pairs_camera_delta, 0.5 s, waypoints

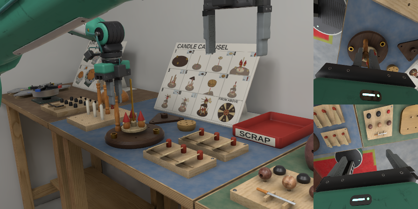R 147 -107 631, 6 97 24, 62 16 -77, 110. L -132 -15 1061, 6 97 24, 66 -22 72, 18. Base. Camera 362, -6 -97 -24

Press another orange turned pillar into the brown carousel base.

R: position x=+0 y=+0 z=+0 | L: position x=-2 y=-25 z=-6 rotation rx=+0.0 ry=+0.0 rz=+0.1 grip=+14
